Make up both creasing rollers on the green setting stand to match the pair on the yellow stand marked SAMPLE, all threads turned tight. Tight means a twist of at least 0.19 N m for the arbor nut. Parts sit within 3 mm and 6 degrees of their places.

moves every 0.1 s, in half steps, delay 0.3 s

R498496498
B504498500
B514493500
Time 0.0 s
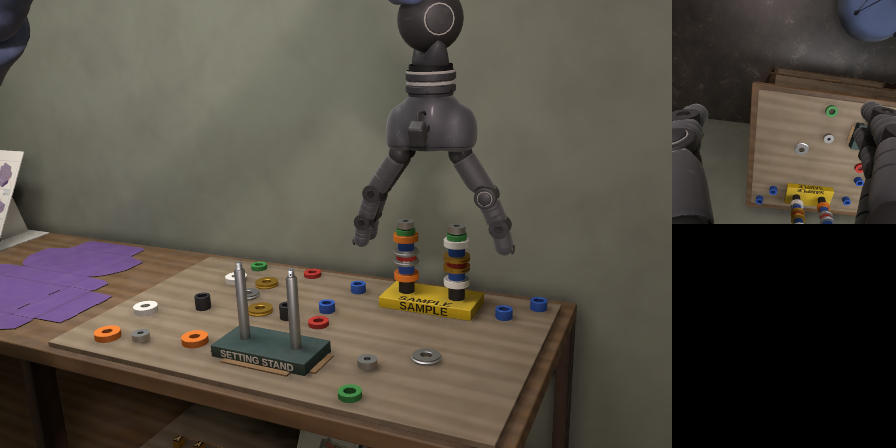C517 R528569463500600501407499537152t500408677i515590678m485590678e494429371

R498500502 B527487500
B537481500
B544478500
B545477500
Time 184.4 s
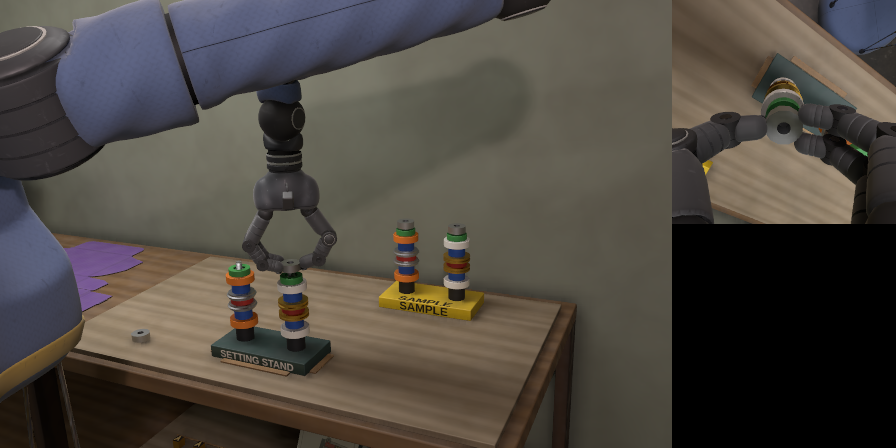C517 R475606538500600500401500511026t500474659i515522660m485521659e552489469

R498500500500596498500
R498498500500596500500t500511495e501508494
R498500500498596500500
R498500500498596498500
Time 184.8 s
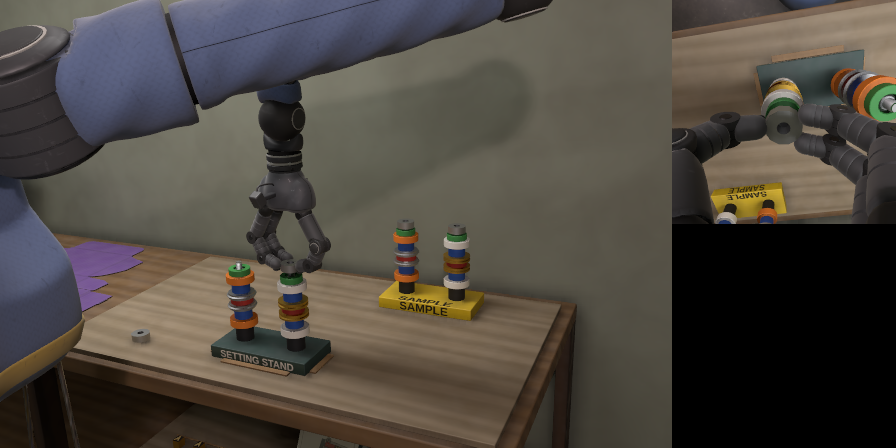C517 R475606538500600500434500575026t500473659i515522659m485521659e552490469

R498498500498592498500e502500498
R498500500500580498500e496474499
R498500500500560500500e492474500
R498498500498534500500
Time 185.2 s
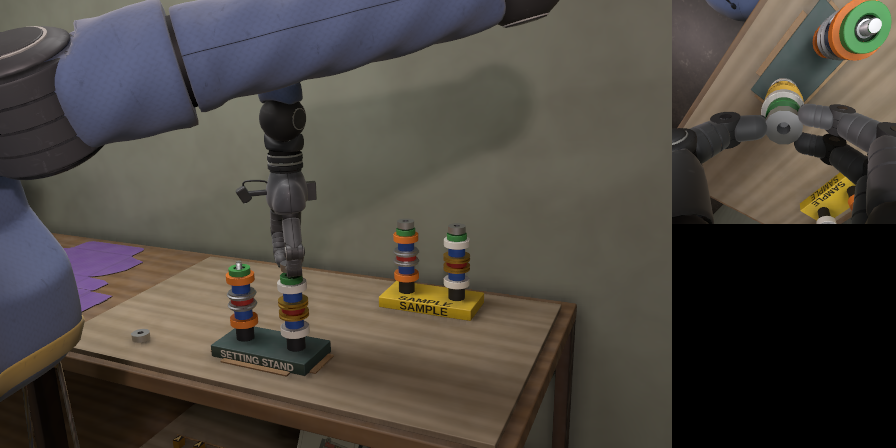C517 R475606538500600500499500600026t500473659i515522659m485521659e552491469

R498498500498512500500
hold
hold
Rt500506497i500496499m500496499
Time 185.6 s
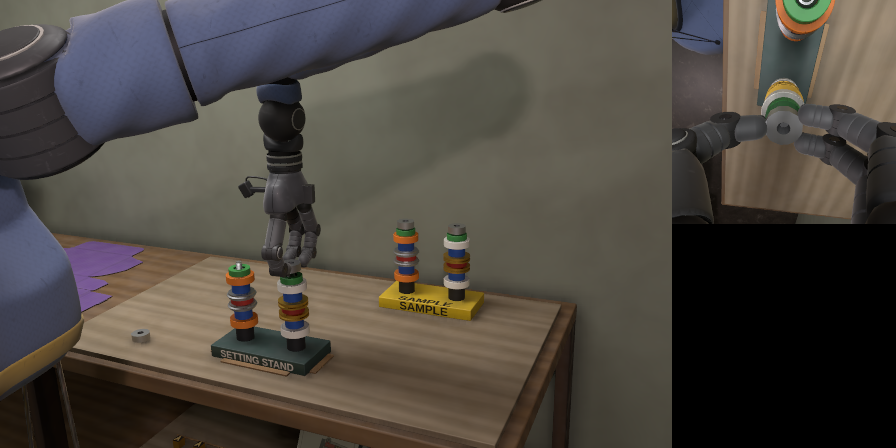C517 R475606538500600500536500593026t500473659i515522659m485521659e551486469

Rt500501500i500499500m500499500
R496500499t500499500i500502500m500502500
R495500497500494500500t500497500i500503500m500503500
R495498497500474500500t500496500i500504500m500504500
R495498497500452500500i500503500m500503500
R495498497500432500500t500499500i500503500m500504500e501500496
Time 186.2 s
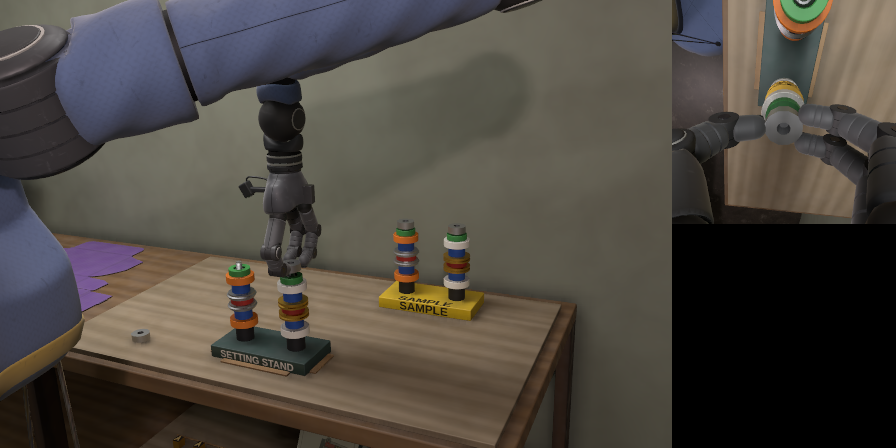C517 R475606538500600500534500594029t500471659i515523660m485523659e551487469

R498498498500416500500t500501499
R498496500500410500500t500501500m500502501e503500493
R500496500500410500500t500501500i500501501
R500496500500410500500i500501500e501498494
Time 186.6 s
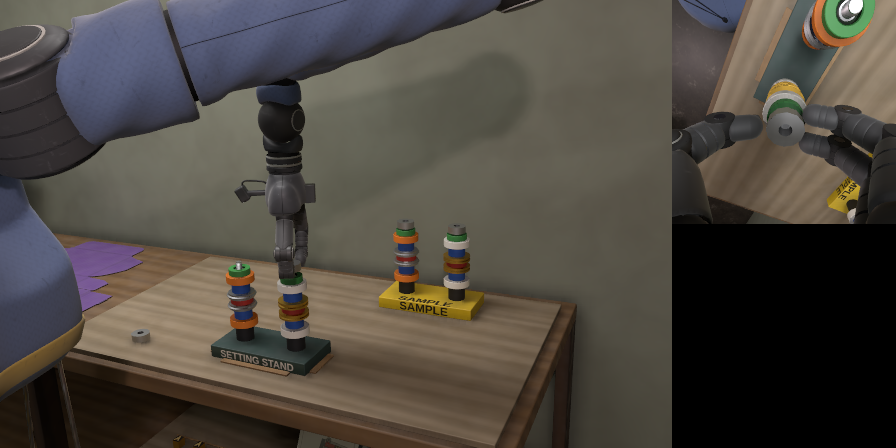C517 R475606538500600500487500599036t500469659i515527660m485527659e551486469

R498498500500410500500i500501500
R496496501500410500500e501496496
R498498500500410500500
R498498500500408500500e505502493
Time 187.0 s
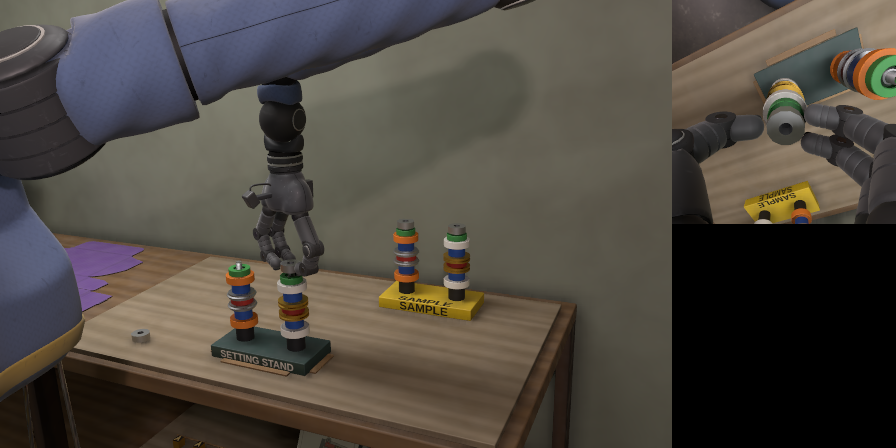C517 R476606538500600500426500567036t500470659i515528660m485528660e551485470

R498498500500408502500e501500494
R496496501502410502500
R496496501502410500500e501500496
R496498499500408500500
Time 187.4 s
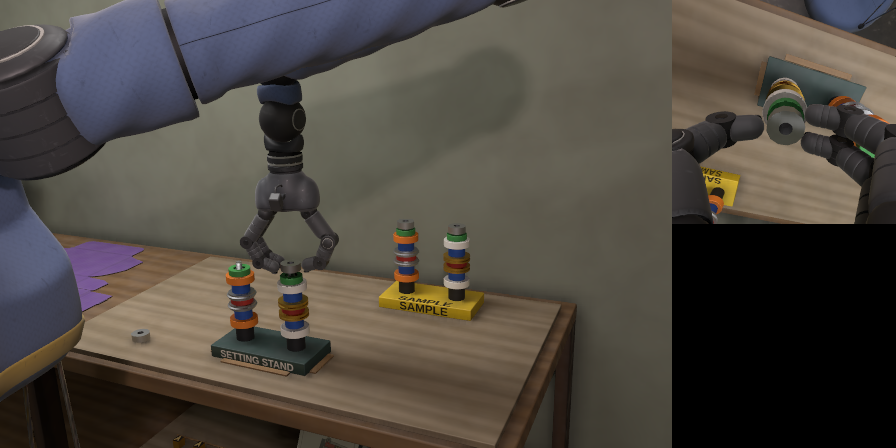C517 R476606538500600499400500505036t500470659i515528660m485528660e550484470

R494498501500408500500e502500498
R496498501502410500500
R496496499502410500500e501498494
R496498499500410500500
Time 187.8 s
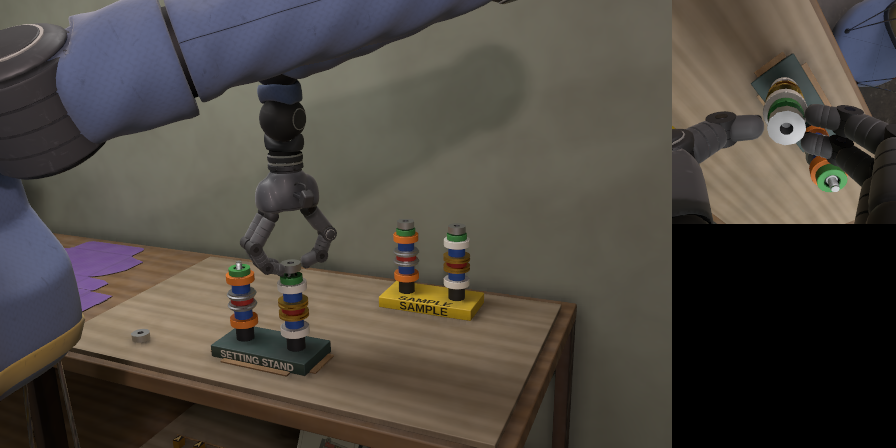C517 R475606539500600500420500440036t500470659i515528660m485528660e550484470

R496498499500408500500e500496498
R496498499500408500500
R496496499500410500500e501498496
R496496499500408500500
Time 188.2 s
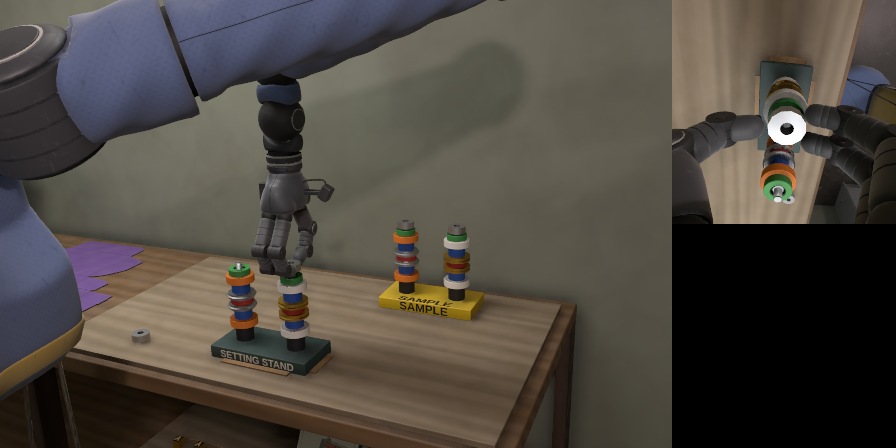C517 R475606539500600500476500403036t500470659i515528660m485528660e549482471

R496496499502410502500e502500489
R495498497500410502500
R495498497500410500500
R496498499502408500500e499498496
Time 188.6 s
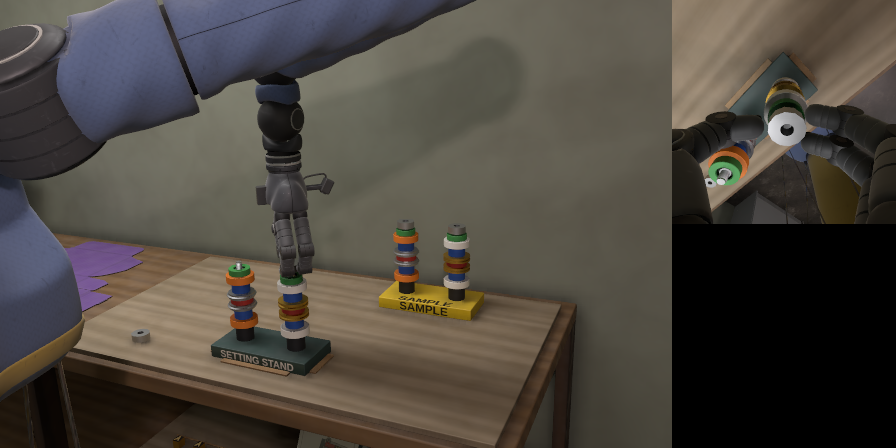C517 R475606539500600500544500410036t500470659i515528660m485528660e549481471

R496496499502408500500
R495496497500410500500
R497498496500412500500t500505500i500496500m500496500e504500491
R497498496500424502500i500495500m500495500
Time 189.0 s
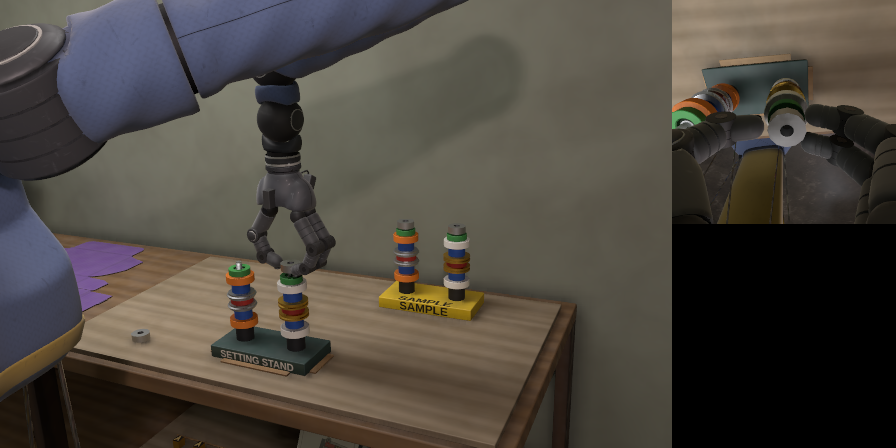C517 R475606538500600500591500458036t500470659i515528660m485528660e549480471

R498496498500442500500t500505500i500495500m500495500
R498496498500468500500t500503500i500495500m500500499
R496498499500494500500t500500499i500499499m500498499
R496498499500522500500t500505496i500495497m500493497e503502493
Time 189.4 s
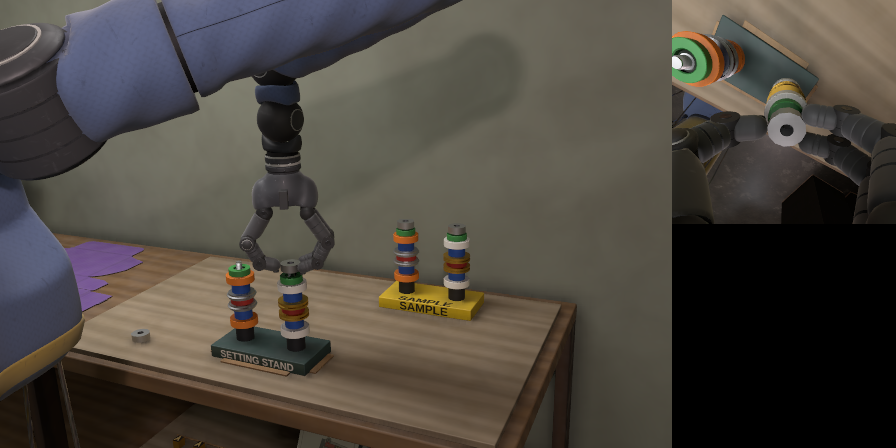C517 R475606538500600500599500514028t500474659i515525660m485525661e549480471

R498498500500548500500t500508495i500493496m500491496
R496496501500570498500
R496496501500584498500i500494498e505508495
R496496501500588500500t500508496i500493497m500491496
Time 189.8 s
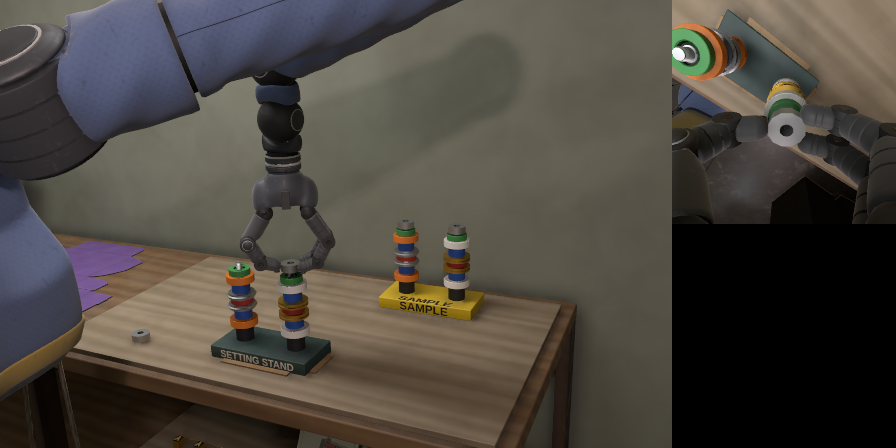C517 R475606538500600500600500501026t500475658i515523659m485523660e549480471

R496496501500592500500t500510496i500492497m500490496e504504491
R496496501500592498500t500510495i500491496
R496496501500590498500t500512495i500489496m500488496
R498496500500590500500t500511495e504510491
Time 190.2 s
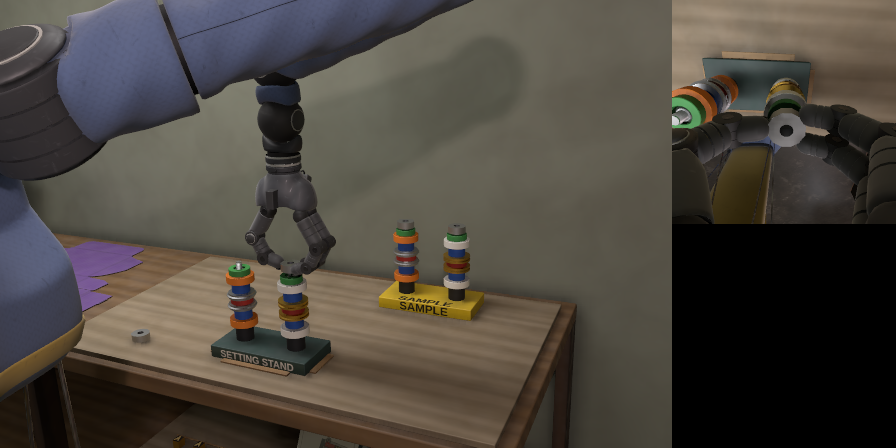C517 R475606538499600500580501439025t500476657i515523659m485523659e549481471

R498496500500592500500i500490496
R496496501500590498500e505508495
R496496501500590498500t500510496i500491497m500489496
R496496501500592500500t500509496m500490496e503506493
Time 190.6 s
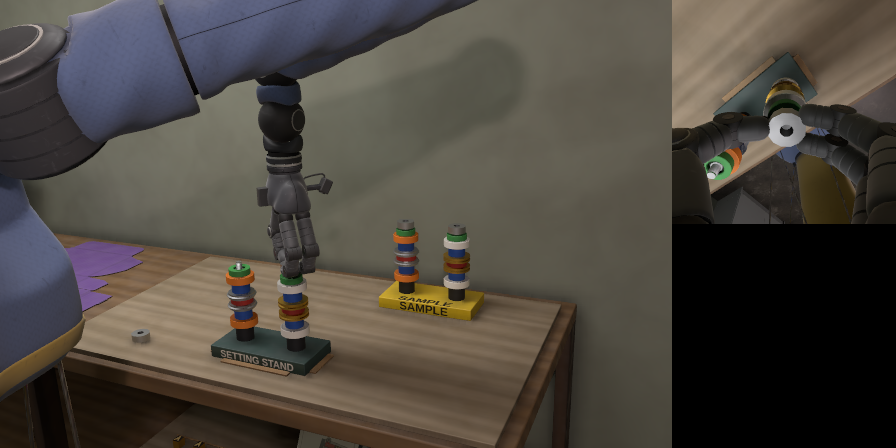C517 R475606539500600500523500403024t500476658i515522659m485523660e549482471

R498496500500590500500
R498496498500590498500
R496498501498592498500i500492496e504508497
R496498501498590500500t500508496m500491496
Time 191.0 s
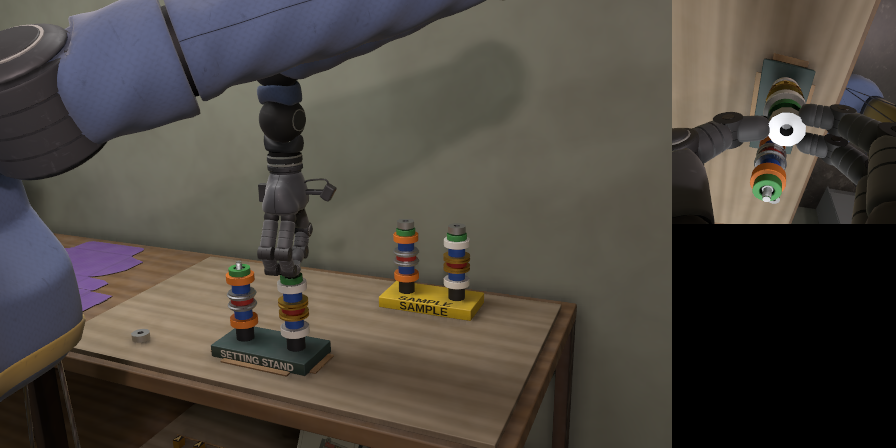C517 R475606539500600500457500410025t500476658i515523660m485523660e550483470

R496496501500590500500e502504491
R498496498500590498500
R498496498500590498500
R496498501500590498500e505510495
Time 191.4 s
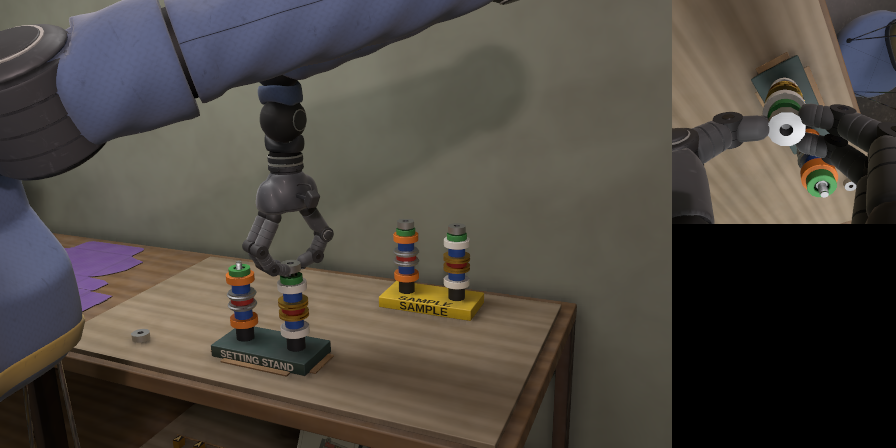C517 R476606538500600500409500458025t500476658i515522660m485523660e550484470

R496498501500592500500
R496496501500590500500e504506491
R498496498498592500500
R498496498498590500500e501504494
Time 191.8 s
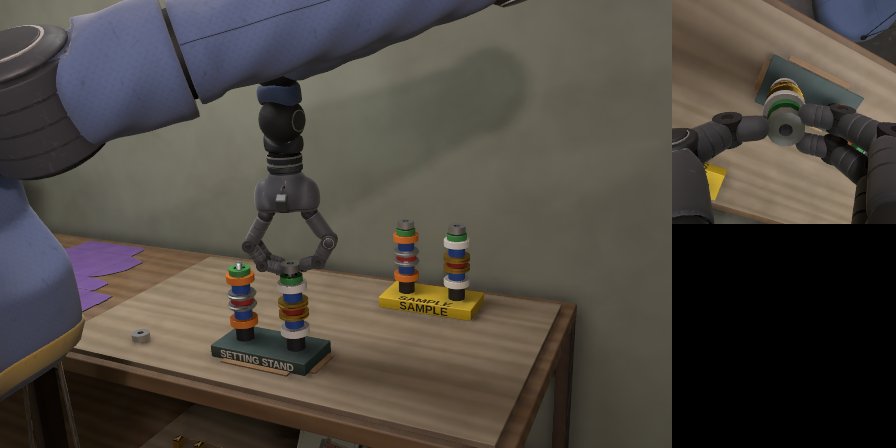C517 R476606538500600500403500525025t500475658i515522659m485522660e550485470

R498496500500592498500
R496496499500590498500
R496496499500590500500e504510491
R498496498500592500500
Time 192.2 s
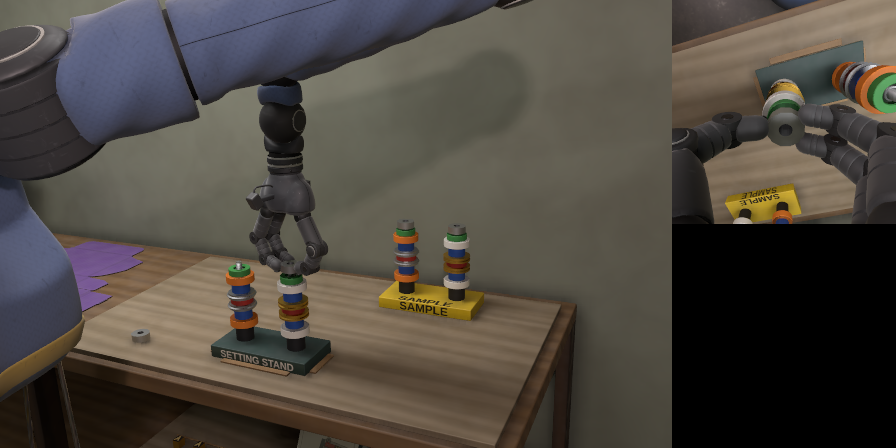C517 R475606538500600500441500581025t500475658i515522659m485522660e550485470

R496496499500588500500e504506491
R496496499500576500500
R496496499500558500500
R498496498500532500500
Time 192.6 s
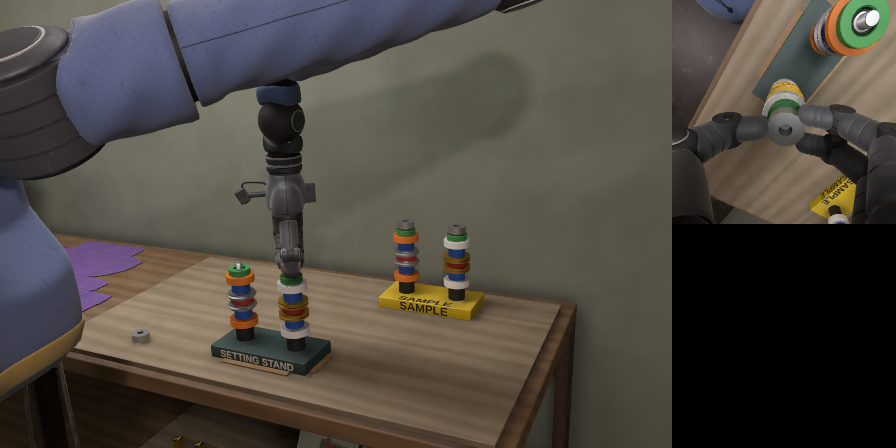C517 R475607538500600500506500600025t500475658i515522659m485522660e551487470

hold
hold
Rt500507497i500495498m500494497
Rt500502499i500498499m500498499
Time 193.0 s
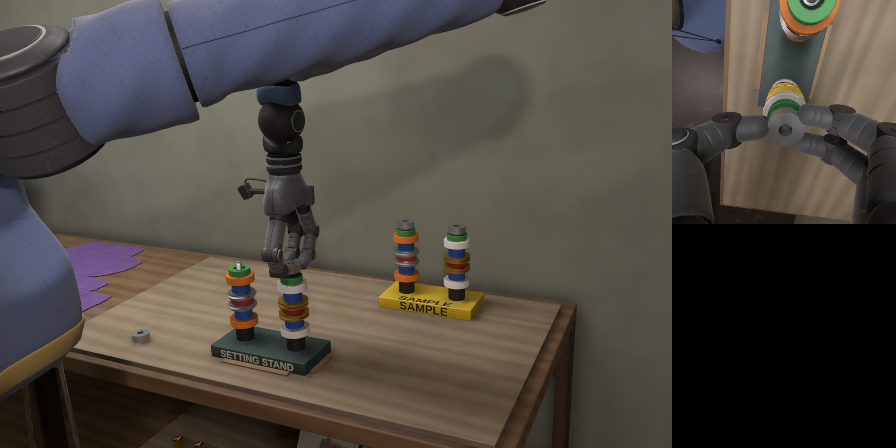C517 R475607538500600500533500594025t500475658i515522659m485522660e551487469

R498496498500498500500t500499500i500501500m500501500
R498498498500494500500t500498500i500502500m500502500
R498498498500474500500t500497500i500503500m500503500
R498498498500450500500t500496500i500503500m500504500e499496496
R498498500500430500500i500503500m500503500
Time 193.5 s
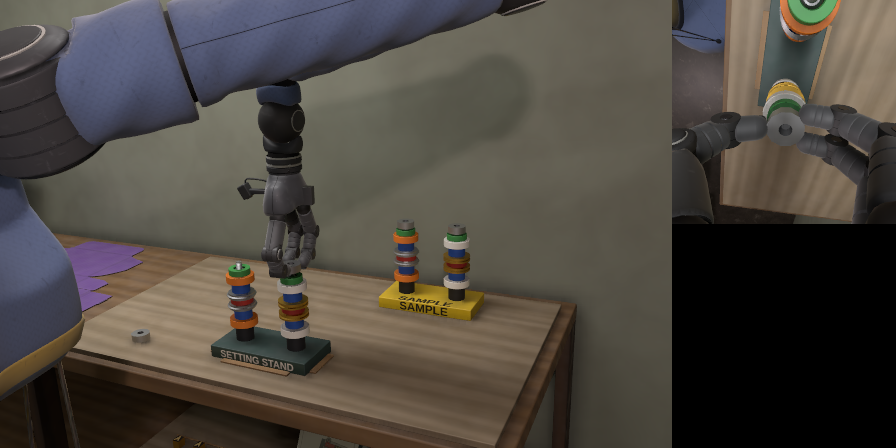C517 R475606538500600500531500595028t500473658i515524660m485524660e551487469

R498496500500416500500t500499500
R498496500500410500500m500501500e503500493
R498496500500408500500i500501500
R498496500500408500500e501498496
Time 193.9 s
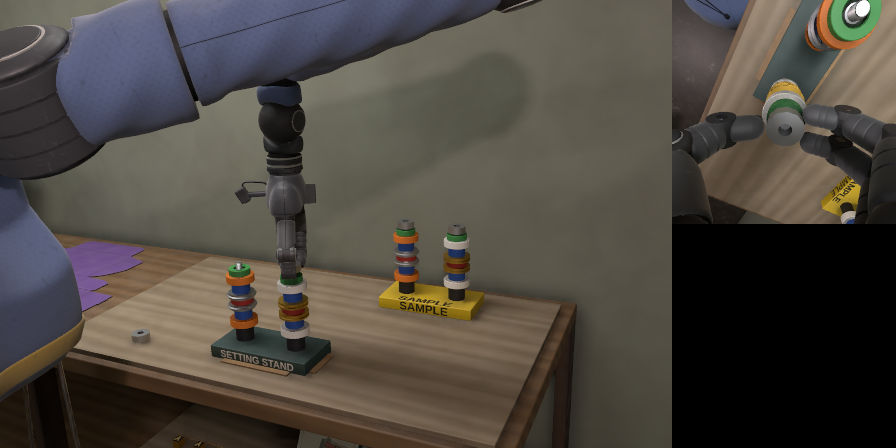C517 R475607538500600500482500598035t500470658i515527660m485527660e551487469

R498498500502410500500
R498498500502408500500e504502491
R498498498500404500500e503498493
R498496500500404500500
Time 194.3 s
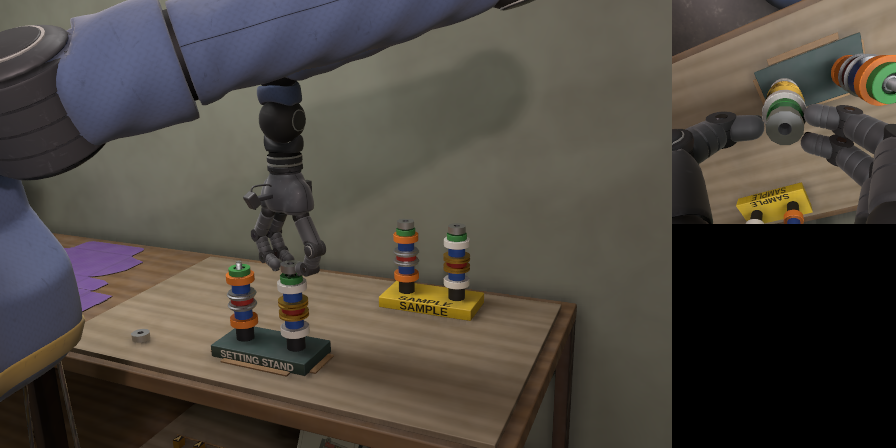C517 R476606538500600500423500563036t500470658i515528660m485528660e551486470

R496496501500404500500e501498496
R496498501500402500500
R496498501500402500500e501498496
R496498501500404502500
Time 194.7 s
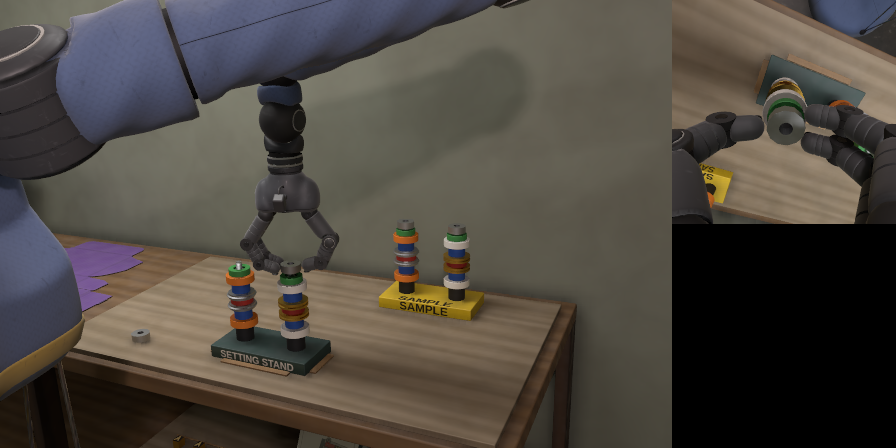C517 R476606538500600500400500496036t500470658i515528660m485528660e550485470

R496496501500404502500e501498494
R496496499502404500500
R494496499502402500500e500496498
R494498499500404500500
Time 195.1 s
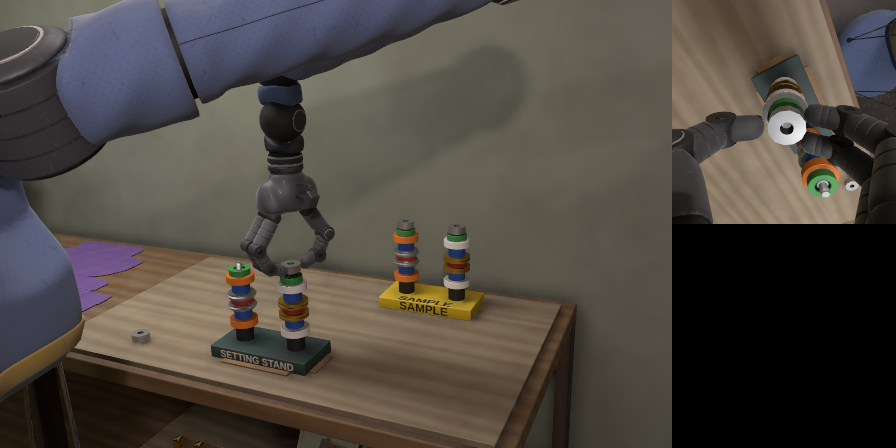C517 R475607539499600500428499430036t500470658i515528660m485528660e550484470

R496498499500404500500e501498496
R496498499502404500500
R496496499502406500500e501498494
R495496497500404500500
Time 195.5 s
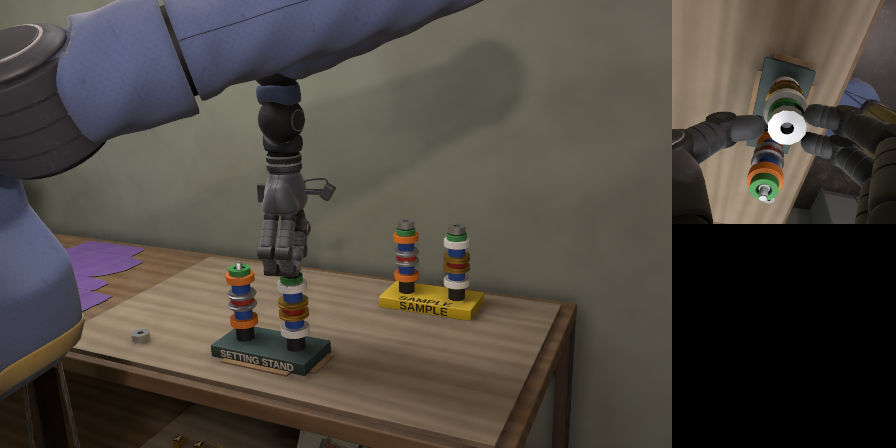C517 R475607539500600500494500400036t500470658i515528660m485528660e549482471

R495496497500404500500e503498493
R496498499500404502500
R496498499500404502500e501498494
R497498496500404500500
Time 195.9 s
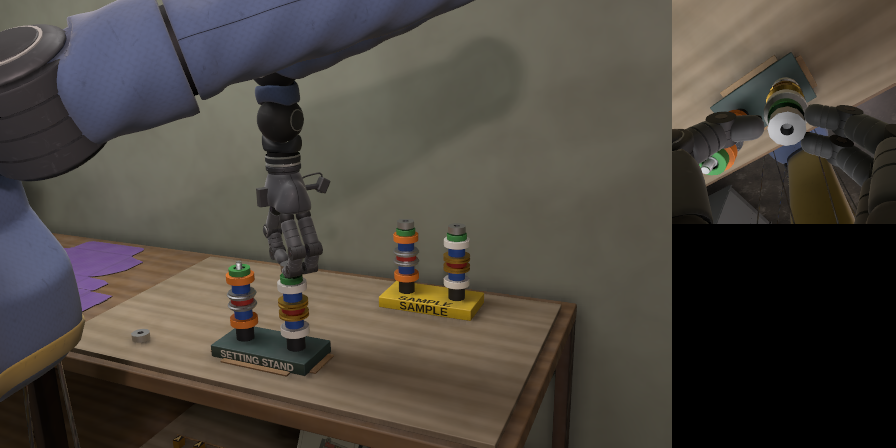C517 R475606538500600500562500421036t500470658i515528660m485528660e549481471

R497496496502402500500t500502500i500498500m500498500
R497498496502416500500t500505500i500495500m500495500e502502491
R497498496500432500500m500495500
R498496498500458500500t500504501i500495500m500495500
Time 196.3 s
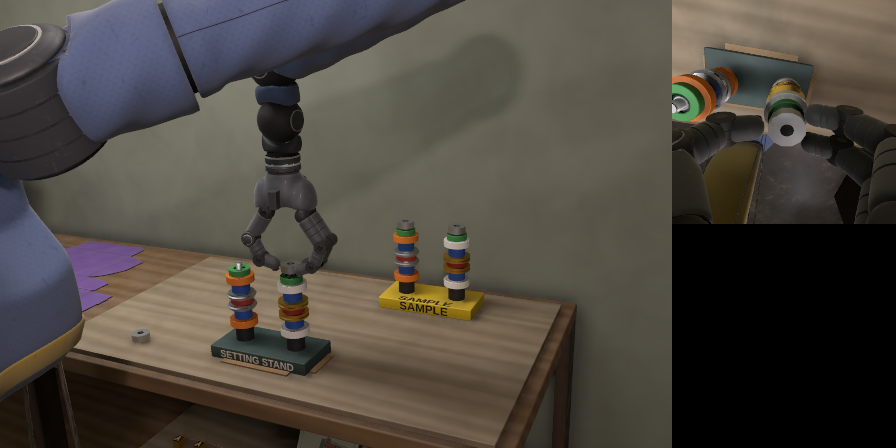C517 R475606538500600500599500483035t500470658i515528660m485528660e549480471

Rt500501499i500498499m500498499
R496496501500516500500t500506496i500494497m500494496
R496498501500542500500t500511493i500491495m500490494
R496498501500566500500e501504496
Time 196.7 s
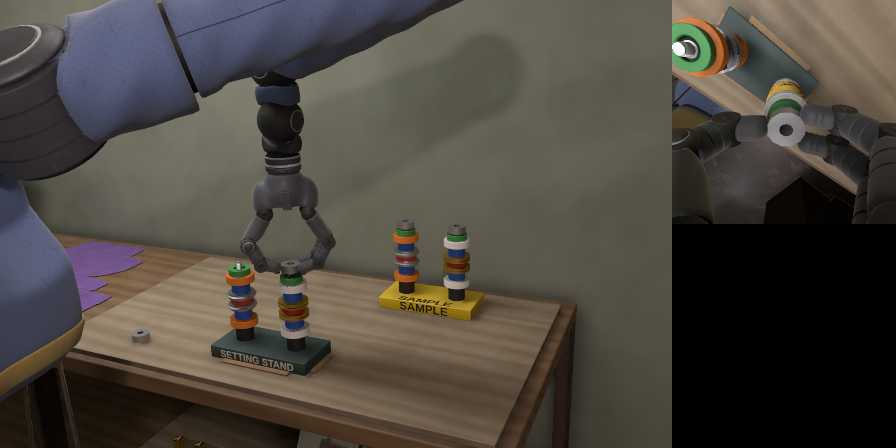C517 R475606538500600500599500516027t500474659i515524660m485524661e549480471

R496496501500586498500t500512495i500490496m500488496
R496494501500594498500
R496494501500596500500e503508493
R498496500500596500500
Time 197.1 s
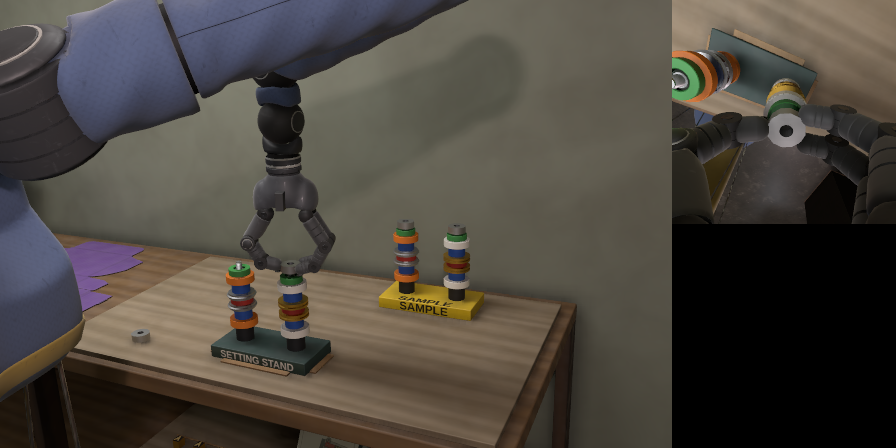C517 R475607538500600500596500470025t500476657i515522659m485523659e549480471

R498496500500596500500e504508491
R498496500500598500500t500510495i500491496m500489495
R498496500500596498500t500509496i500491497m500490496e503508495
R498496500498596498500
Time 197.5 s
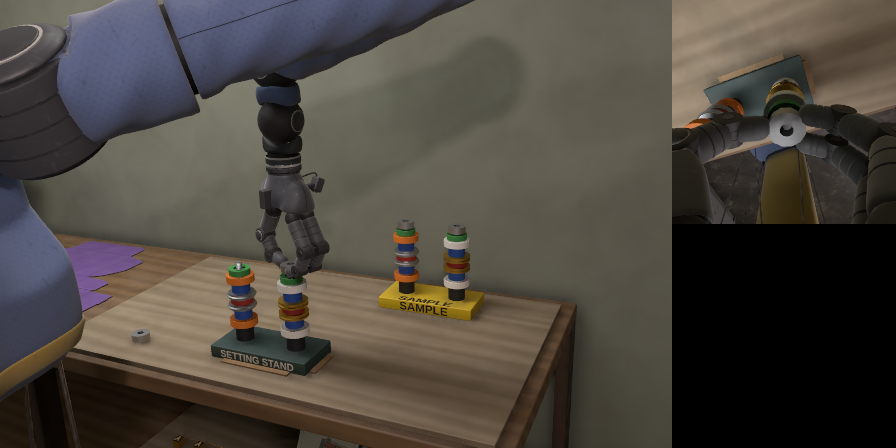C517 R475607539500600500551500414024t500476657i515523659m485523660e549481471

R496496501500596500500i500492497e503506493
R498496500500598500500t500508496
R498496498500596498500
R498496498500598498500m500491496e503508495
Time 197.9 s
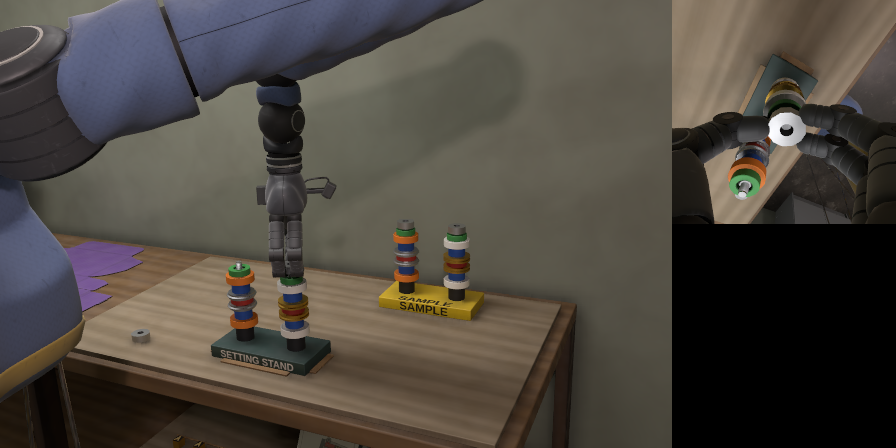C517 R475607539500600500481500402025t500476658i515523660m485523660e549482471

R498498500500598500500
R498496500500596500500e504510491
R498496498498596498500
R496498499498596498500e505506495
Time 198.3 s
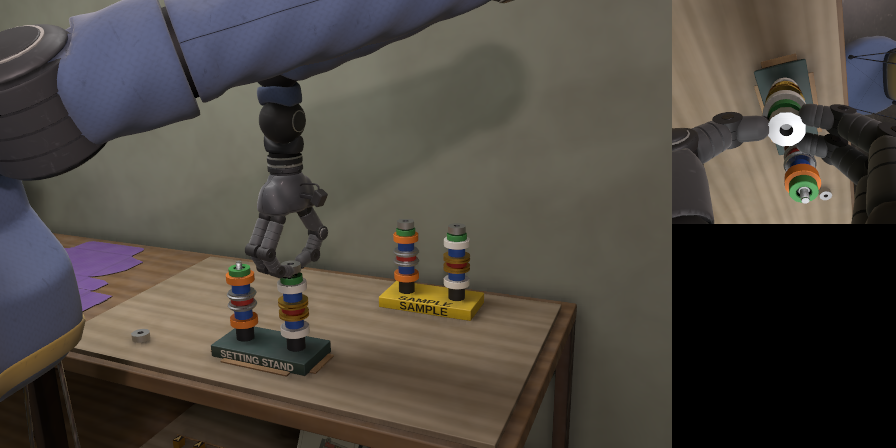C517 R476607538500600500420500440025t500476658i515523660m485523660e550484470

R496496501500598500500
R498496498500596500500e504510489
R498496498500596498500
R496496499500598498500e503504495
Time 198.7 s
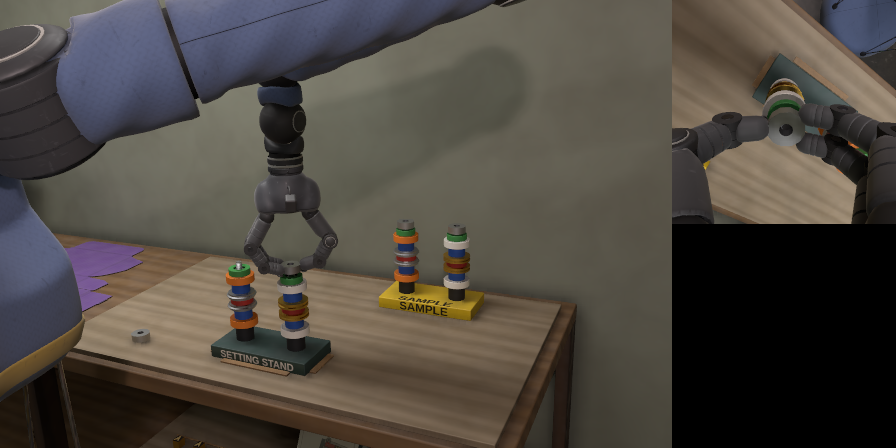C517 R476607538500600500400500509025t500475658i515522660m485523660e550485470

R496496499500598500500
R496496499500594500500e504508491
R498496498498592500500
R496496499498592498500e505508495
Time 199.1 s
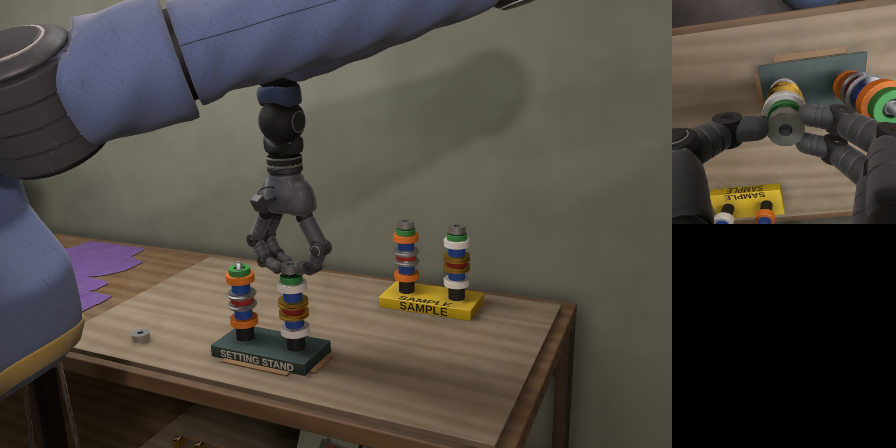C517 R475607538500600500432500573025t500475658i515522660m485522660e551486469

R496496499500592498500e501504496
R496496499500584498500
R496496499500570500500
R496498499500548500500
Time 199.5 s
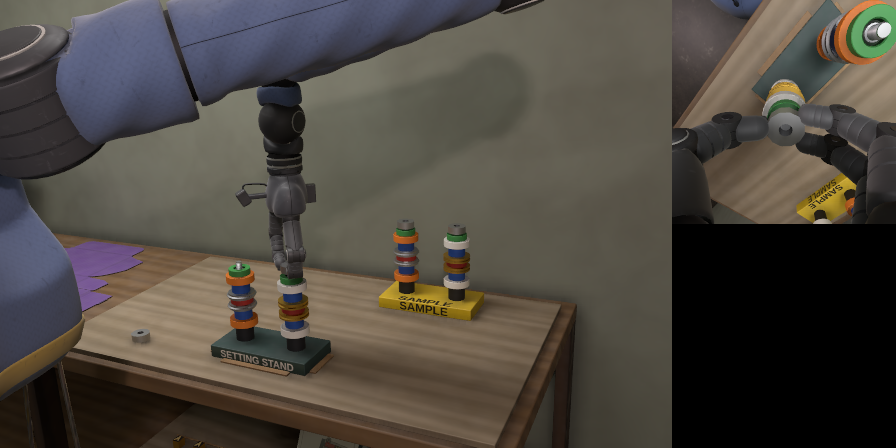C517 R475607538500600500495500600025t500475658i515522660m485523660e551487470

R498496498500522500500e501498494
hold
hold
hold
